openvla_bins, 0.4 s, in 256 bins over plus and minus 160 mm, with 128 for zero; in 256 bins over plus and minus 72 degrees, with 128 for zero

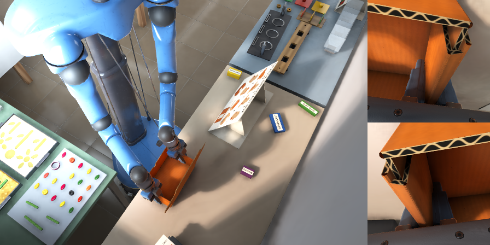R -114 370 1487, 35 65 68, 49 -74 45, 16. L 2 188 1583, 37 60 71, 51 -77 39, 15. Base. Camera 1507, -2 -49 -87

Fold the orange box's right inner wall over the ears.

128 133 137 124 129 128 36 129 133 138 128 131 126 40 128 128 128
